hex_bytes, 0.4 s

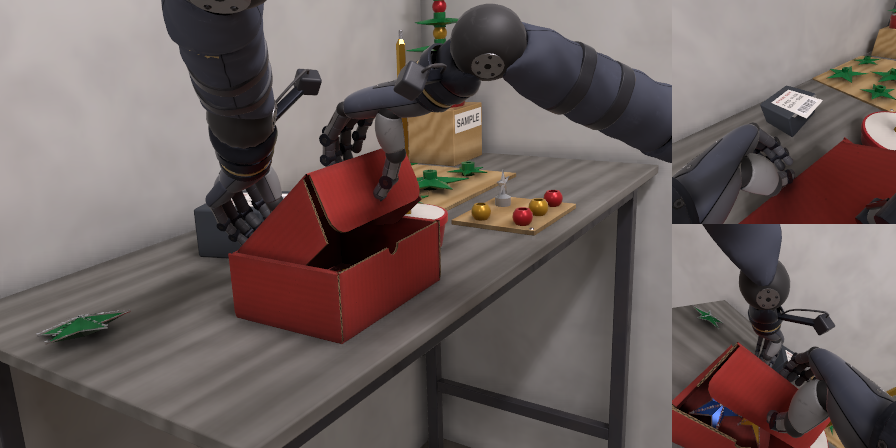R 13 192 855, -23 94 27, -76 -34 55, 51, tips 15 14 124, 21 79 125, 4 79 125, -12 80 122, -28 82 109. L -93 270 930, 34 90 27, 63 0 -78, 4, tips 15 -38 125, 21 -57 126, 4 -56 125, -12 -57 121, -27 -59 110. Base. Camera 1148, -2 28 96, 100 6 0

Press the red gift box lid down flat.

81671792668D7FB81F79D800800800800800800800800800800800800800800800800800800800800800F44800800800800800800800800800800800800800800800800800800
